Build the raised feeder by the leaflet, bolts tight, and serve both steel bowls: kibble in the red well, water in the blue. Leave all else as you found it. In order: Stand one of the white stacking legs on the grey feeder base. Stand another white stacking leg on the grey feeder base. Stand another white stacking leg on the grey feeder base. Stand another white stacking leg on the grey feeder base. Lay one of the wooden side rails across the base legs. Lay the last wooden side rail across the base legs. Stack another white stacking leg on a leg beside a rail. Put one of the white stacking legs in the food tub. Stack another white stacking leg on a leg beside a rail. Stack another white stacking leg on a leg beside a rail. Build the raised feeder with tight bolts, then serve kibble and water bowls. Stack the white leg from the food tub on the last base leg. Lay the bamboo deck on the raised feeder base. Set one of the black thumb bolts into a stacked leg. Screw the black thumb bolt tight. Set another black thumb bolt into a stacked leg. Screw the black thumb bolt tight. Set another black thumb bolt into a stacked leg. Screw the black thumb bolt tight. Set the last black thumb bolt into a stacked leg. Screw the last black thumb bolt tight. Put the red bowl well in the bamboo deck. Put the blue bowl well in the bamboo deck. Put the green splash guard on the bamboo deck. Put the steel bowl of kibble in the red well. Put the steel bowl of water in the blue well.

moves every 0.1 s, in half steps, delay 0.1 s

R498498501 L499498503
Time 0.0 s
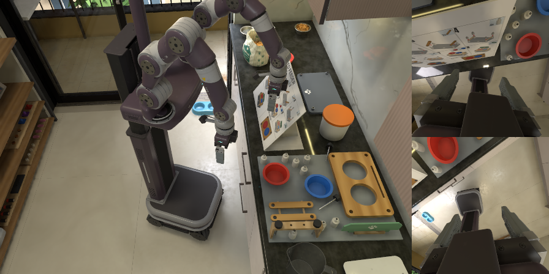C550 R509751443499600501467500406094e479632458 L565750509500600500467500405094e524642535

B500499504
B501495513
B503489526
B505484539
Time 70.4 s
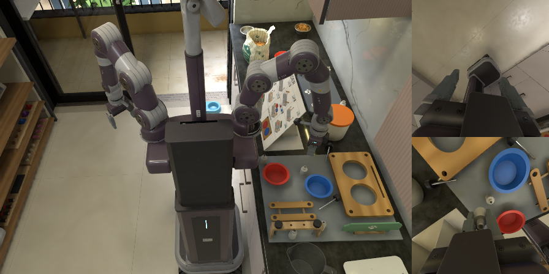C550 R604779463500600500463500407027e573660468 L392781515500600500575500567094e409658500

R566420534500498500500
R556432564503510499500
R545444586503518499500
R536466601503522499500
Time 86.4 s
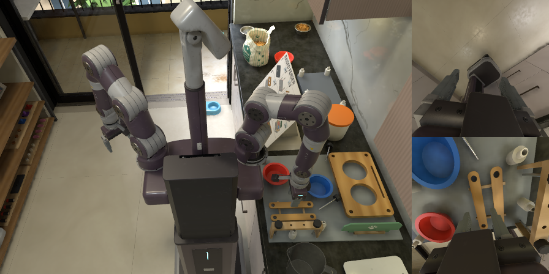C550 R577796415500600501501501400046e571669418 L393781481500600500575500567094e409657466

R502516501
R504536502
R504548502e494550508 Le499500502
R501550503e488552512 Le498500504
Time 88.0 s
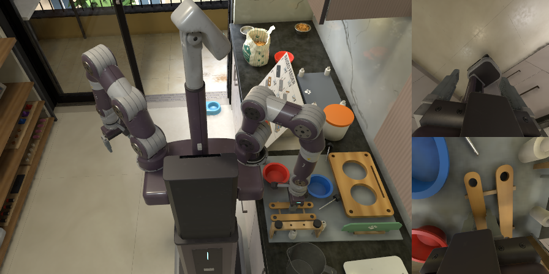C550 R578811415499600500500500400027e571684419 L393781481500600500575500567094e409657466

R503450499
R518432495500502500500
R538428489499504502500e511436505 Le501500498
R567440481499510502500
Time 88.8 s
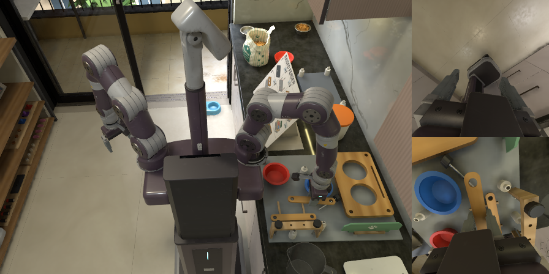C550 R595791410499600500491499400027e574669421 L393781480500600500575500567094e409657466

hold
R500498500
hold
hold
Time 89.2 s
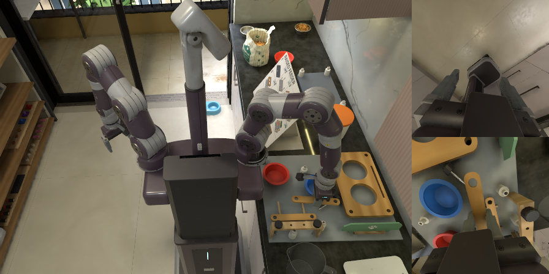C550 R598790409499600500490500401027e574668421 L393781481500600500575500567094e409657466

hold
B503500500
B512500500
B525500500
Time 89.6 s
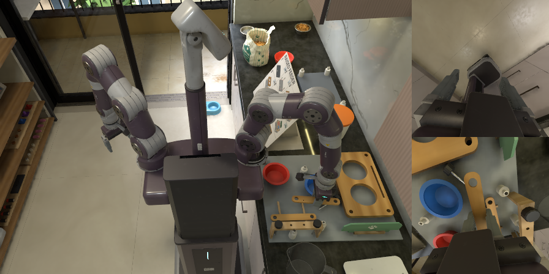C550 R598791410499600500490500401027e574668421 L393781481500600500575500567094e409657467

B538500500
B549500500
B558500500
B563500500
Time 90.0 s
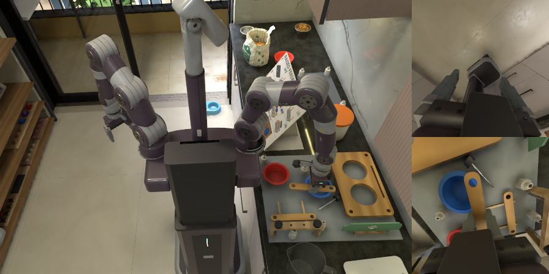C550 R597790427499600500490500401027e574668436 L392781499500600500575500567094e408657482

B564500500
B562500500
B558500500
B551500500
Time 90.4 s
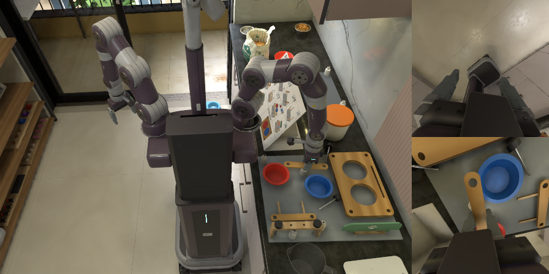C550 R596790454499600500490500401027e573668462 L391781525500600500575500567094e407657508

B541500500
B529500500
B515500500
hold
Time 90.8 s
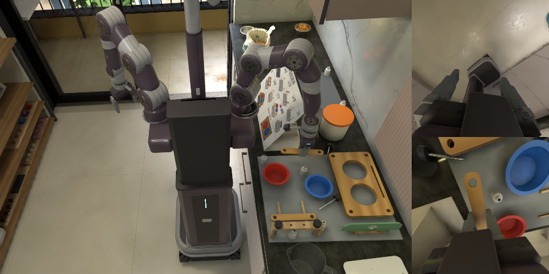C550 R596790470499600500490499401027e572668480 L391781542500600500575501567094e407657526

hold
hold
hold
hold
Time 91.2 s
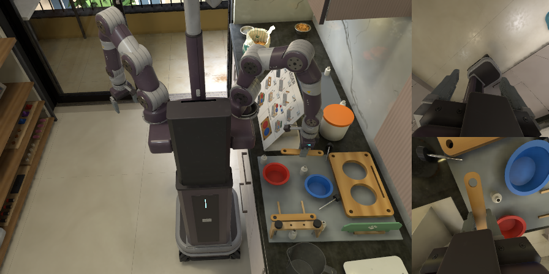C550 R596791469499600500490500401027e572668481 L391781540500600500574500567094e407657527

hold
hold
hold
R509492504500488500500
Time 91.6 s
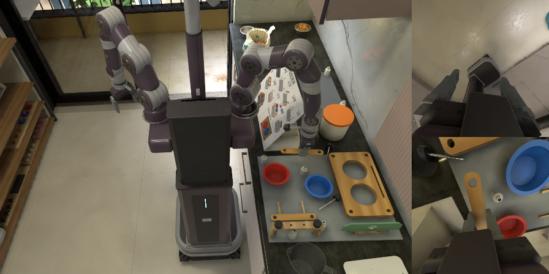C550 R596790470499600500490500401027e572668481 L391781541500600500575500567094e407657527

R520484509500476500500
R527478513500468500500
R531476515500462500500
R531476515500460500500
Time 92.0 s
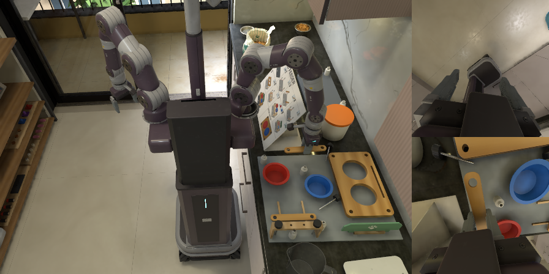C550 R600787472499600500508500400027e572667483 L391781541500600500575500567094e407657527

R531476515500460500500
R531474515500462500500
R528474511500462500500
R523470511500462500500
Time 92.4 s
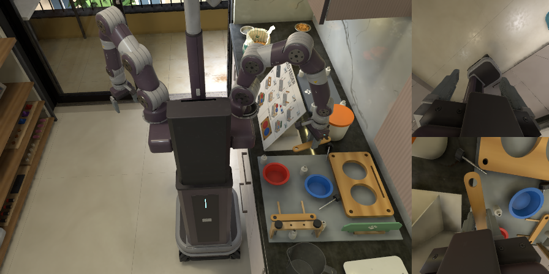C550 R607782475499600499536500407027e573665486 L391781541500600500575500567094e407657527

R523466509500462500500
R521462508500460500500
R516462508500460500500
R512464512500458500500
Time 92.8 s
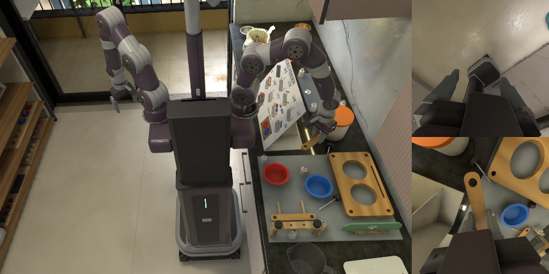C550 R611775476500600499562500421027e571662489 L391781541500600500575500567094e407657527

R508466515500458500500
R506472520500460500500
R504478524500464500500
R501484529502464501500
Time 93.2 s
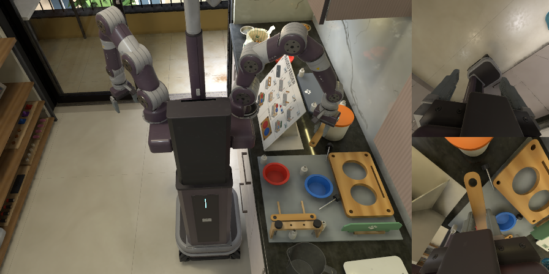C550 R613768480500600499582499443027e568659491 L391781541500600500575500567094e407657527

R500488533502462501500
R499490539500462500500
R499490544500460500500
R497490552500456500500
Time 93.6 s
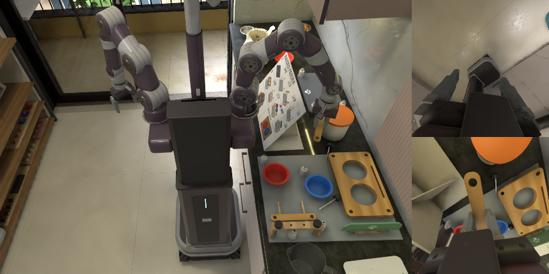C550 R613766487500600499595500468027e567657495 L391781541500600500575500567094e407657527

R498492559502456501500
R497494567502470501500
R499496572503486499500
R500498575501494498500
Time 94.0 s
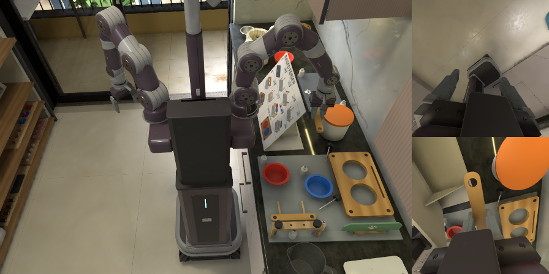C550 R612765500500600499600500494027e565656500 L391781541500600500575500567094e407657527

R498500574500494500500
R498500574502492501500
R500500575503494499500
R499500577503494499500
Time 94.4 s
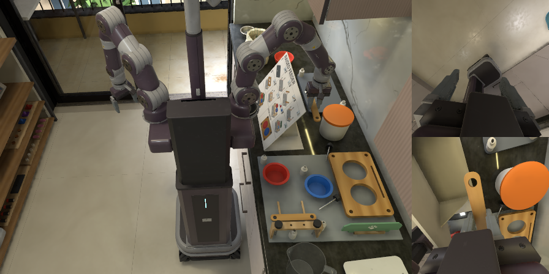C550 R612765516500600499600500500027e565656506 L391781541500600500575500567094e407657527

R497500576503494499500
R497498576502494501500
R498498574502496501500
R498500574502496501500
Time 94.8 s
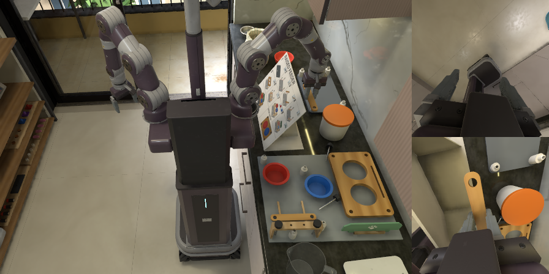C550 R611765532500600498600500505027e566657513 L391781541500600500575500567094e407657527

R500500575
R499500577503498499500
R498500574
R498500574
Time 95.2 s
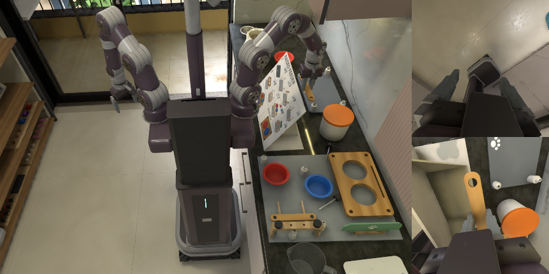C550 R610765548500600498600500507027e567660521 L391781541500600500575500567094e407657527

R498500574502500501500
R498500574
R498498574
R498500574503502499500
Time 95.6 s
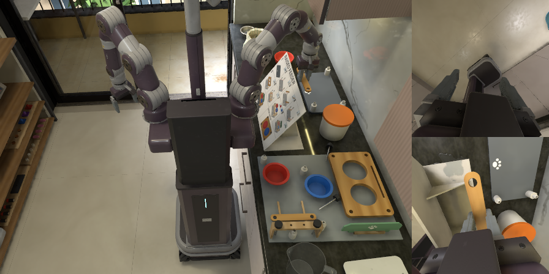C550 R610765563500600498600500508027e568663529 L391781541500600500575500567094e407657527

R498500574503504499500
R500504573503510499500
R507510568503518499500
R518526546502526501500
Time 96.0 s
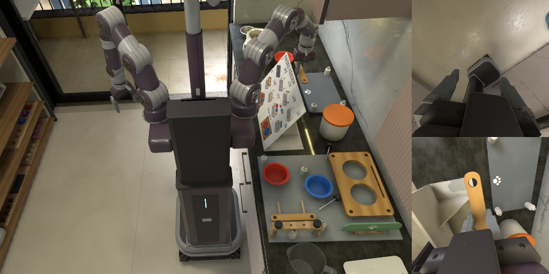C550 R609766579501600499600500503027e569668538 L391781541500600500575500567094e407657527

R528540520502532501500
R536548495503538499500
R537544482503538499500
R524528483501526498500
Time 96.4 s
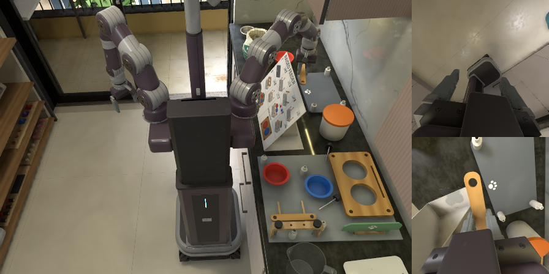C550 R615775583500600499598500480027e575675543 L391781541500600500575500567094e407657527

hold
R501498498501502498500
hold
R502500496500502500500
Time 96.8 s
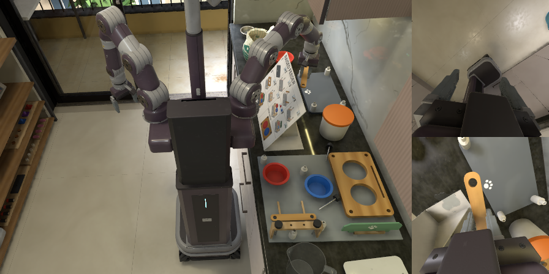C550 R617777582500600499596500472027e577678543 L391781541500600500574500567094e407657527

R514510489500518500500
R526518483500534500500
R528518482500540500500
R525512485500538500500
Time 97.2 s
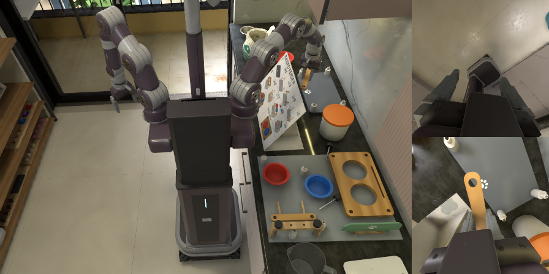C550 R621780580500600499590500457027e579680543 L391781541500600500575500567094e407657527

R522508486501538498500
R522508486501538498500
R523508484500540500500
R526506483502540501500
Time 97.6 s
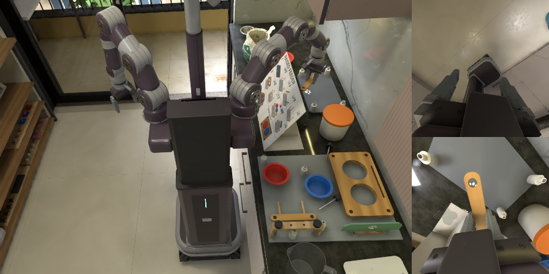C550 R626782577500600499575499433027e583683542 L391781541500600500575500567094e407657527

R527506484503540499500
R526508483501538498500
R525506485500538500500
R525506485500540500500
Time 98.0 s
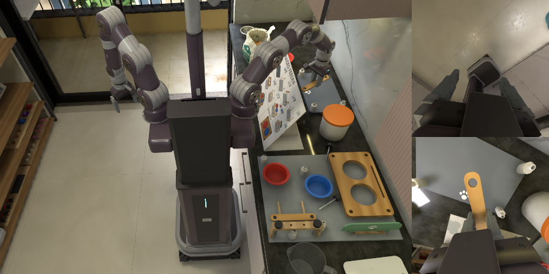C550 R632784574500600499552500415027e586686541 L391781541500600500575500567094e407657527

R527506486500540500500
R526508483501538498500
R526506483501538498500
R525506485500538500500
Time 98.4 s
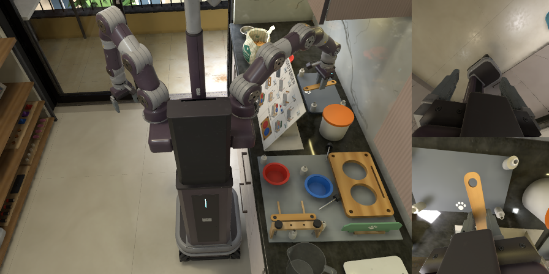C550 R638786571499600500526500403027e590689539 L391781541500600500575500567094e407657527

R521504488500532500500
R516504490501524498500
R508502493501514498500
hold
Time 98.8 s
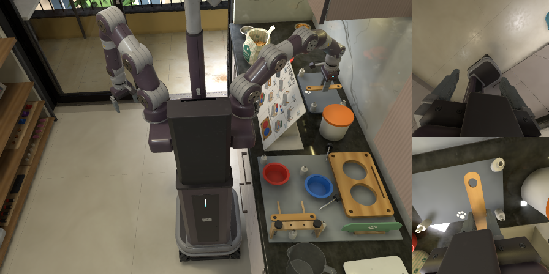C550 R642788569499600500504500400027e593692538 L391781541500600500574500567094e407657527

hold
R498496499500500500500
hold
R500498496
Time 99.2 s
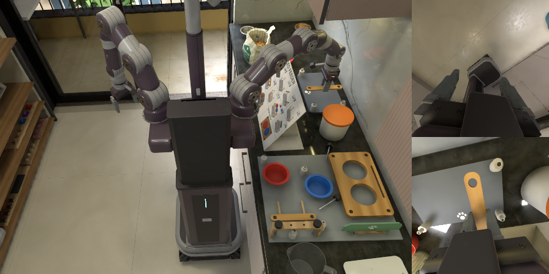C550 R642788569499600500503500400027e593693538 L391781541500600500575500567094e407657527

R505504480
R513510464
R519516447
R520522439
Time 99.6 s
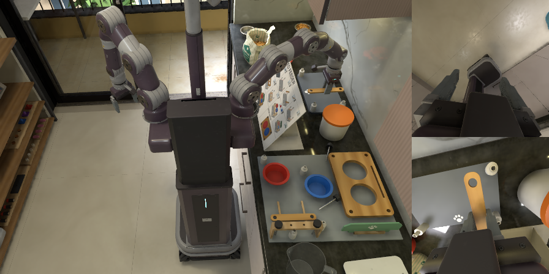C550 R644789565499600500503500400027e594693536 L391781541500600500575500567094e407657527

R517526446
R514528462
R508524479
R501520494
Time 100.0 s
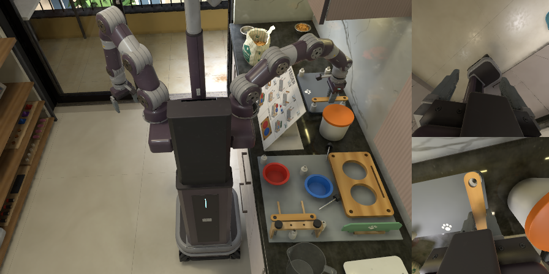C550 R648796555499600500503500400027e598696531 L391781541500600500575500567094e407657527

R498518499
R498518499500500500500
R496518498
R498516499
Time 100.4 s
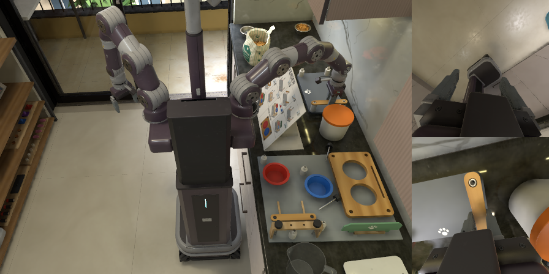C550 R648800555499600500503500400027e599699531 L391781541500600500575500567094e407657527

R498508499
hold
hold
hold
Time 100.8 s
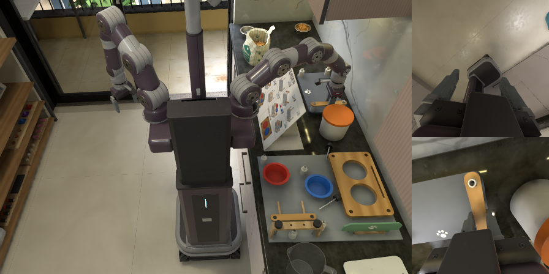C550 R648802555499600500503500400027e599701532 L391781541500600500575500567094e407657527

hold
R496496498
hold
hold
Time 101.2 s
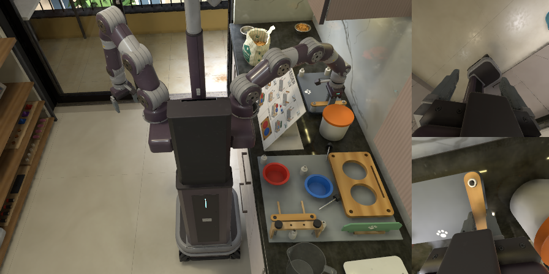C550 R648802555499600500503500400027e599701532 L391781541500600500575500567094e407657527

hold
R498498499500500500519
R496492498
R496472498
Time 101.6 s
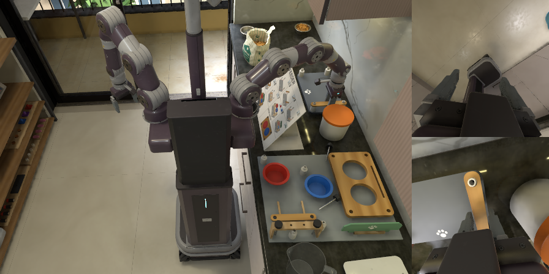C550 R648802555499600500503500400046e599701532 L391781541500600500575500567094e407657527

R497450501
R494434513500502500500
R484434528500506500500
R468466558500512500500
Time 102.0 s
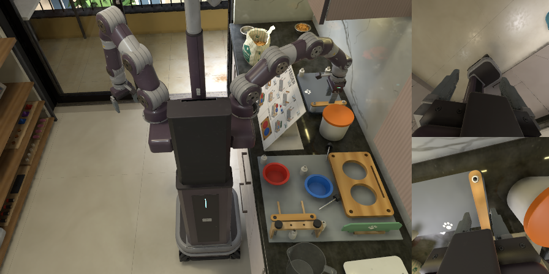C550 R647791557499600500502500400046e597694531 L391781541500600500574500567094e407657527

R454498582500520500500
R443494590500524500500
R441468587502526501500
R439444577502524501500
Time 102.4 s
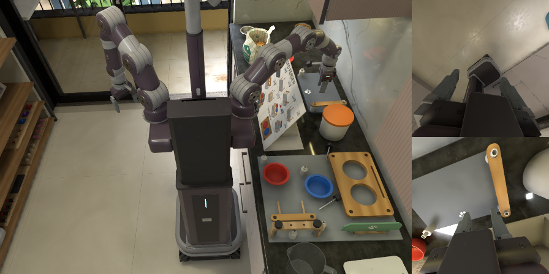C550 R637788573500600499487499401046e591692539 L391781541499600500574500567094e407657527

R438434566502522501500
R437434552502514501500
R437444539501502503500
R445456522501484503500
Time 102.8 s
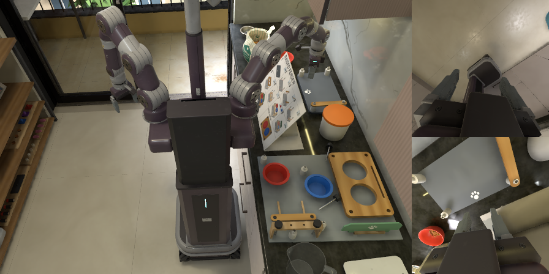C550 R624775586500600500475500403046e582684545 L391781541500600500575500567094e407657527

R455468507500468500500
R458476495500460500500
R460480490499460502500
R463482480499462502500
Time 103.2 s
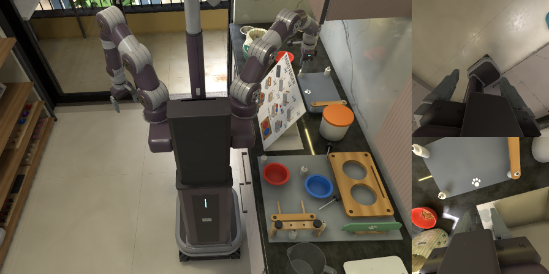C550 R614769588500600500497500400046e575676545 L391781541500600500575500567094e407657527

R469484467500468500500
R480488435500488500500
R491494403499508502500
R499498386499520502500
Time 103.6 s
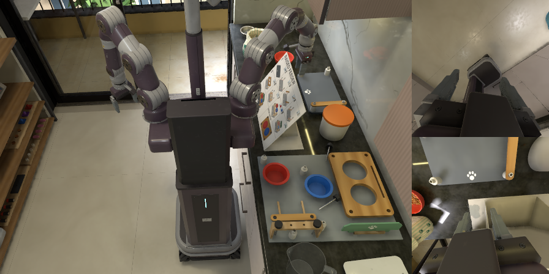C550 R609767578500600500513500401046e570669539 L391781541500600500575500567094e407657527

R502500388499524502500
R505500411499522502500
R502500439497516501500
R502500468498508499500
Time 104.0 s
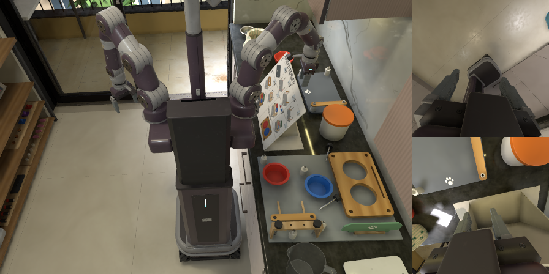C550 R610767558499600501498501400046e569663528 L391781541500600500575500567094e407657527

hold
hold
hold
hold
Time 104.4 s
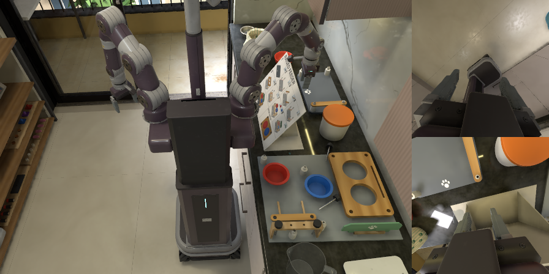C550 R610767556499600500496500400046e569662526 L391781541500600500575500567094e407657527

hold
R501500498
hold
hold
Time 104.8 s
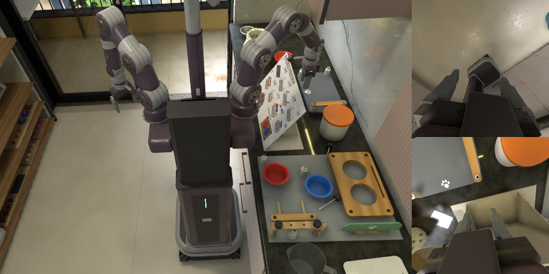C550 R610767556499600500496500400046e569662526 L391781541500600500575500567094e407657527

hold
B498500500
B494500500
B487500500
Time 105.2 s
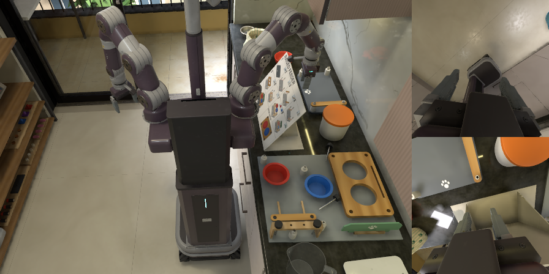C550 R610767555499600500496500400046e569663526 L391781541500600500575500567094e407657526

B479500500
B471500500
B464500500
B458500500
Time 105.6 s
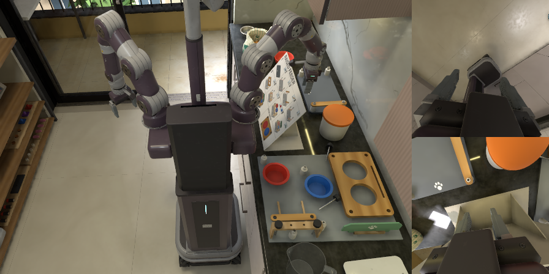C550 R611767546499600500496500400046e569662517 L391781531500600500575500567094e407657518

B452500500
B447500500
B441500500
B437500500
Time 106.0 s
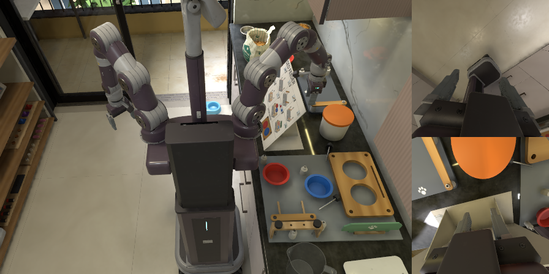C550 R611767525499600500496500400046e570662498 L392781510500600500575500567094e408657498

B433500500
B430500500
B428500500
B427500500
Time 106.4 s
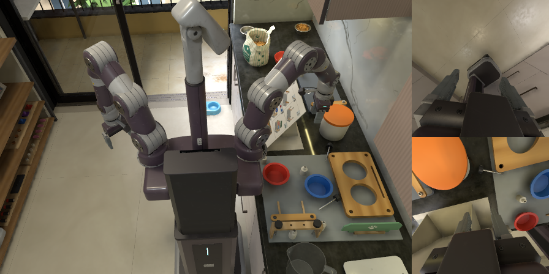C550 R612767496499600500496500400046e571662470 L393781481500600500574500567094e409657470

R500498500 B426500500
B426500500
B426500500
B428500500
